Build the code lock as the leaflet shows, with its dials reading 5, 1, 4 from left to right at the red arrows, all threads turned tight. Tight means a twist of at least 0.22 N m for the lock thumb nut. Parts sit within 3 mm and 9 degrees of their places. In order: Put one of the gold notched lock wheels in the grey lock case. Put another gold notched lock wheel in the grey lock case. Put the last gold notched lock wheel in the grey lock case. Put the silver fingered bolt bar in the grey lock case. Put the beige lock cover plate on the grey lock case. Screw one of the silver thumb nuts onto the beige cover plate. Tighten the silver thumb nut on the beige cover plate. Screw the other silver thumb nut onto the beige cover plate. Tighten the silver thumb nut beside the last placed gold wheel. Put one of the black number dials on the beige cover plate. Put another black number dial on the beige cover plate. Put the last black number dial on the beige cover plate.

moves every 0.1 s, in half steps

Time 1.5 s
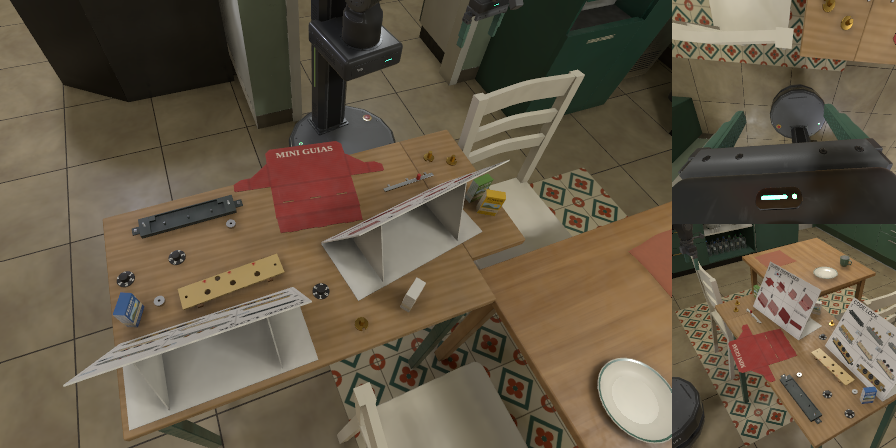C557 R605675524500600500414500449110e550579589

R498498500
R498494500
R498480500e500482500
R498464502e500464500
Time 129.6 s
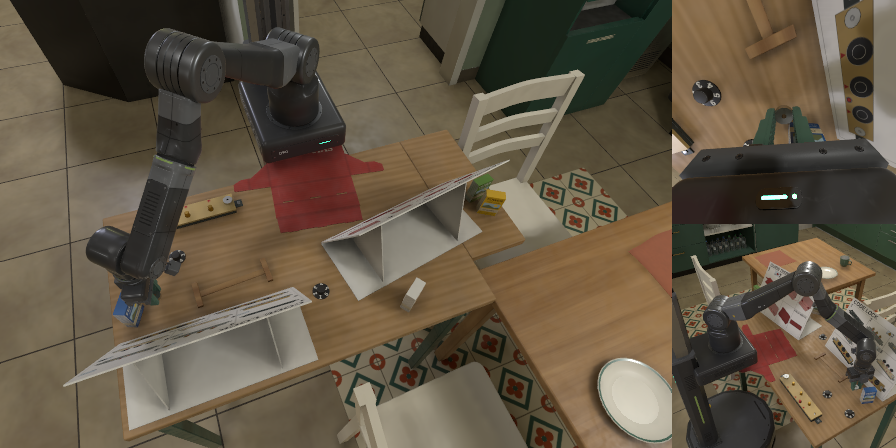C557 R398734345500600500511500401023e438611399

hold
hold
hold
R502480502
R501458504
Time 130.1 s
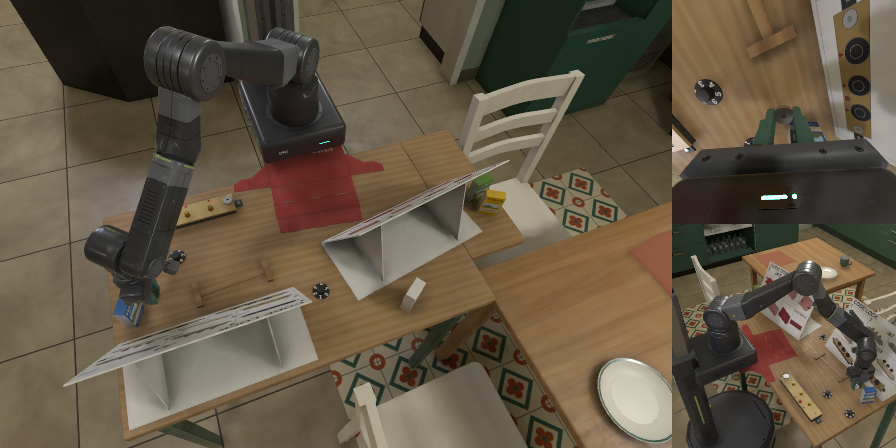C557 R397733345500600500511500401023e438610400

R499432508500498500500
R493420519500494500500
R481440550500486500500
R468474583500478500500
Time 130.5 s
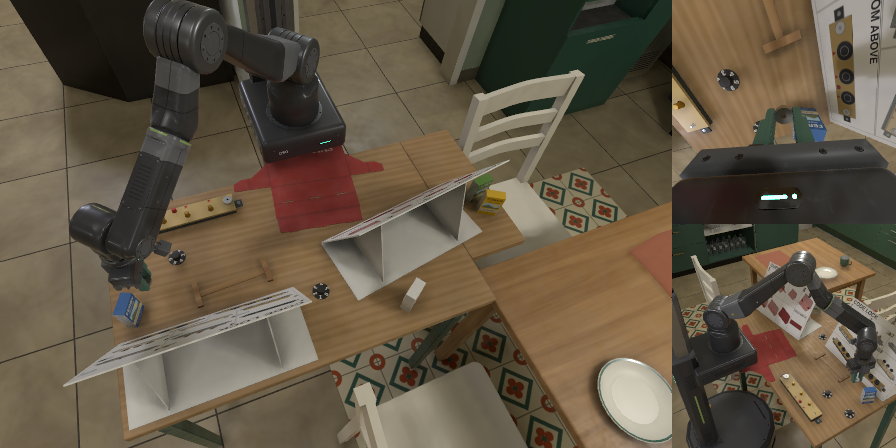C557 R396718350500600500517500401023e439600407

R459504599500476500500
R457518601500474500500
R459524601500474500500
R459526601500474502500
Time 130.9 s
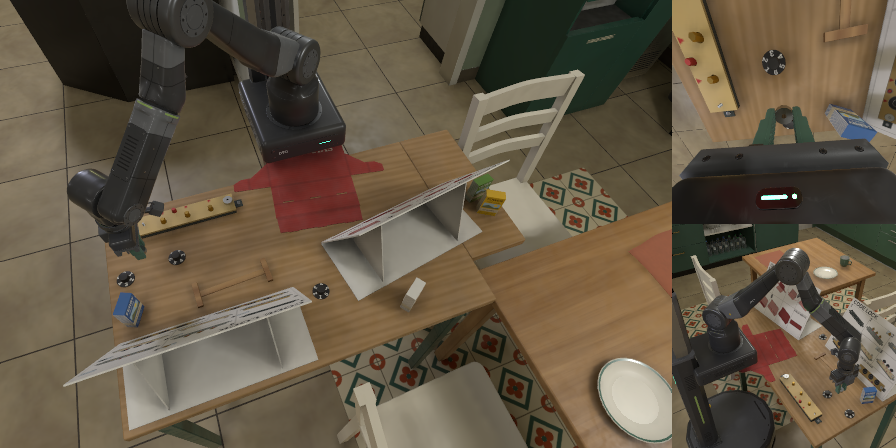C557 R388720368500600500533500406023e432595416

R459526601500474502500
R461526600500474500500
R464530592500476500500
R469534579500480500500
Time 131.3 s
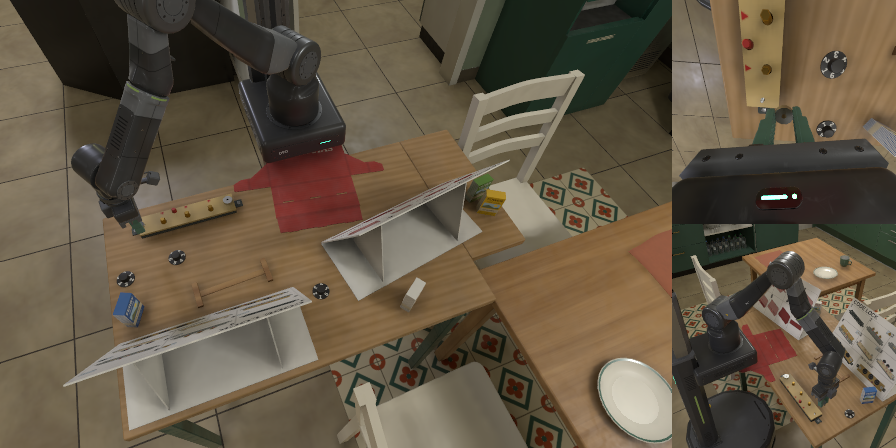C557 R378727391500600499552499415023e424594423

R481534550502486502500
R492530524
R499518506
R502506502500500500500
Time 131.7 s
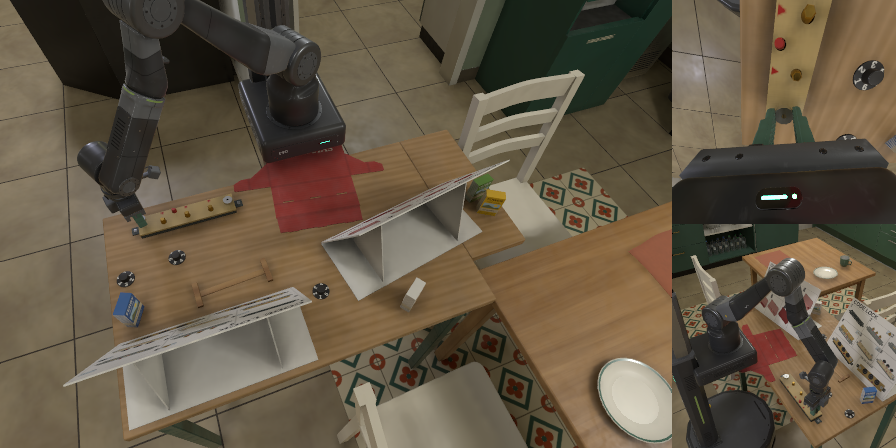C557 R375734398500600501557501418023e419597423

R502498502
hold
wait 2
R500500500
R500502498
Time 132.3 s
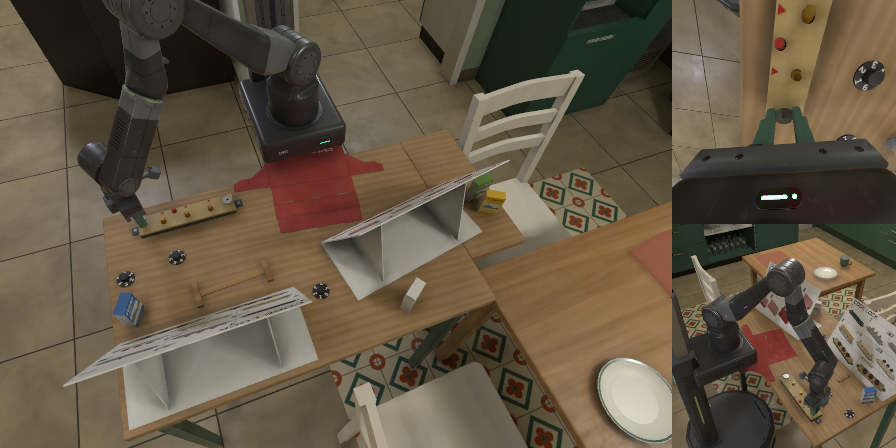C557 R375734398500600500557500418023e419597423

R500508498
R502510500
R502510502
R500508502
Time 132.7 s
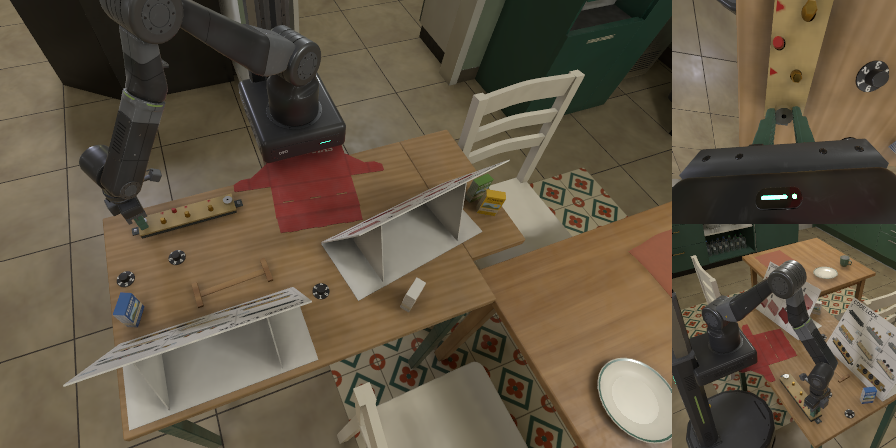C557 R376736398500600501557500418023e418598422

hold
hold
R500500500498546500500
R500500500498594500500
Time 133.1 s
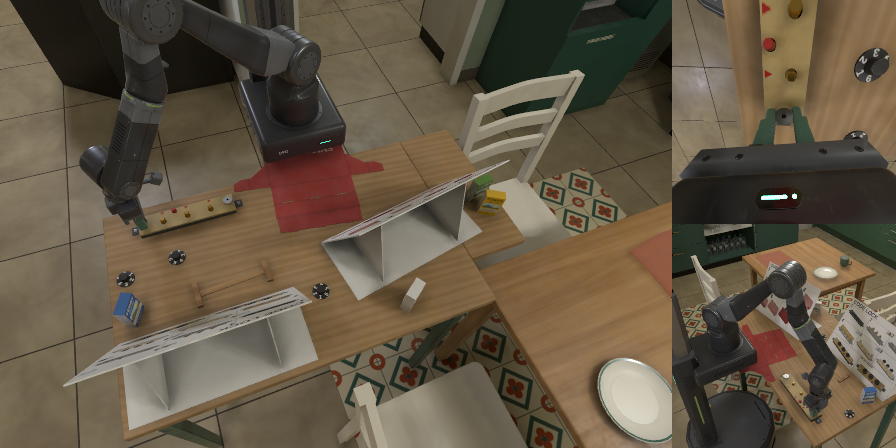C557 R376736398500600500547500412023e418599422

R500500500500612500500
R500500500500612502500
R500500500500614502500
R500500500500614500500
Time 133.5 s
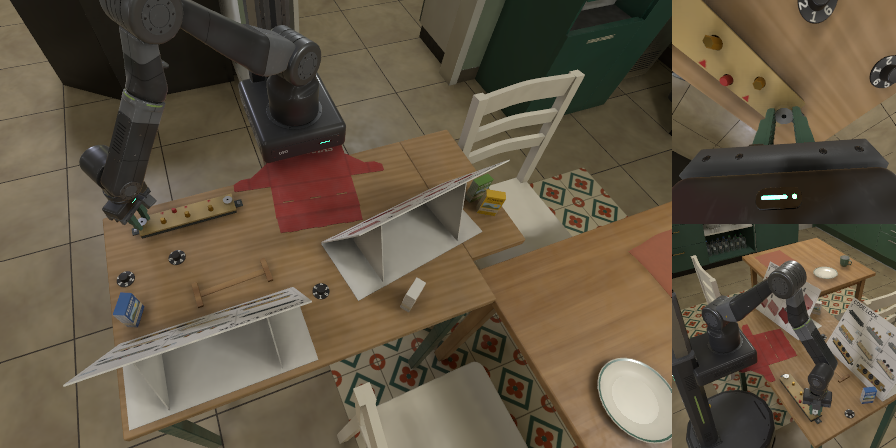C557 R376736398500600501467501406023e418599422

R500500500498614500500
R500500500500614502500
R500500500500614502500
R500500500498612502500
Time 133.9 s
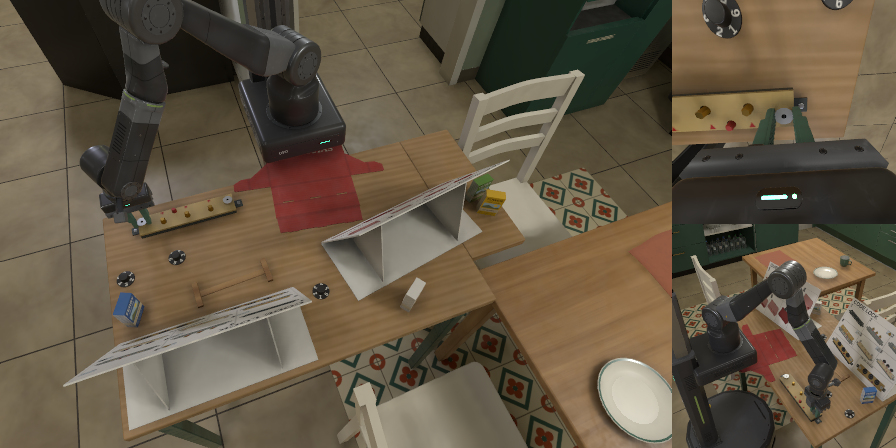C557 R376736398500600501404500471023e418599422

R500500498498612500500
R500500498498614500500
R498500498500614502500
R498500498500614502500
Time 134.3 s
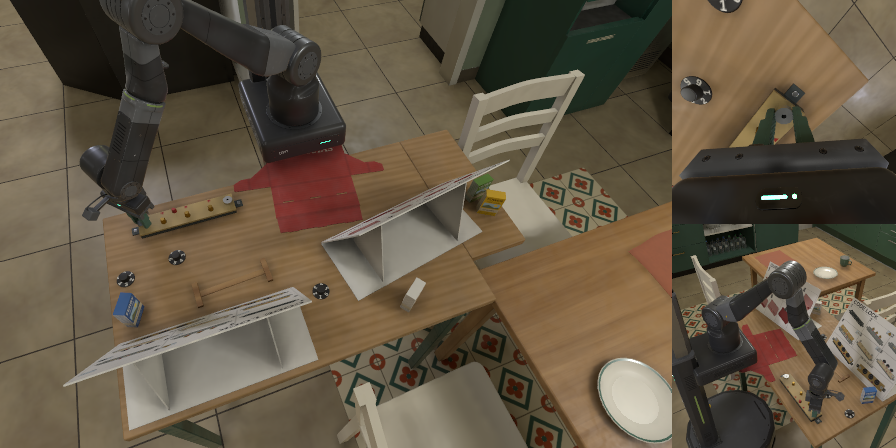C557 R376736398500600501414500552023e418599422

R498500498498614502500
R498500498498614502500
R498500498498614502500
R498500500498614502500
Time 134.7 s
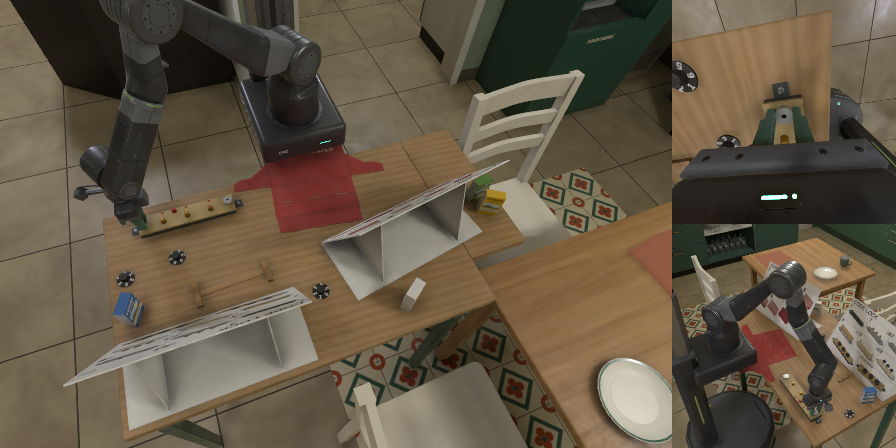C557 R376736398500600500481500598023e418599422

R498500500500614502500
R498500500500614502500
R498500500500612502500
R498500500500612502500
